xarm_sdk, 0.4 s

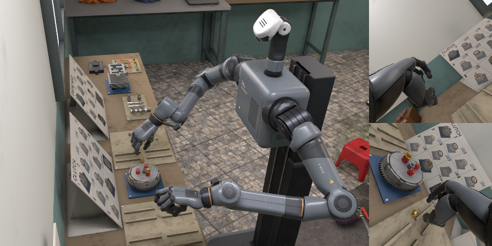R 519 -180 74, 18 -18 -97, 88 47 8, 17, tips 17 23 124, 26 70 125, 6 44 75, -13 40 67. L 529 306 198, 64 -12 -75, -74 14 -66, 13, tips 17 -26 108, 26 -67 110, 6 -44 75, -13 -40 67. Base. Camera 731 1221 1154, -23 -80 -55, -97 25 4
right.set_servo_cartesian([519.5, -180.2, 73.6, 175.4, 14.0, 116.8])
right.set_gripper_position(153)
right.move_thumb(16.6, 22.9, 123.6)
right.move_index(25.6, 69.8, 125.2)
right.move_middle(5.6, 43.6, 74.8)
right.move_ring(-13.1, 40.3, 66.9)
left.set_servo_cartesian([528.7, 306.3, 197.9, -139.0, -0.2, -100.6])
left.set_gripper_position(117)
left.move_thumb(17.2, -25.7, 108.0)
left.move_index(25.8, -67.0, 109.5)
left.move_middle(5.6, -43.8, 75.0)
left.move_ring(-13.1, -40.1, 66.7)
base.move(0.0, 0.0, 0.0)

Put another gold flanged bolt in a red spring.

right.set_servo_cartesian([517.4, -179.8, 67.7, 175.9, 18.5, 104.2])
right.set_gripper_position(158)
right.move_thumb(16.5, 22.8, 123.5)
right.move_index(25.6, 70.1, 125.2)
right.move_middle(5.6, 43.7, 74.9)
right.move_ring(-13.2, 40.3, 66.1)
left.set_servo_cartesian([528.6, 306.6, 197.9, -139.0, -0.2, -100.6])
left.move_thumb(17.2, -25.8, 108.0)
left.move_index(26.0, -67.1, 109.5)
left.move_middle(5.6, -43.8, 75.1)
left.move_ring(-13.3, -40.1, 65.9)
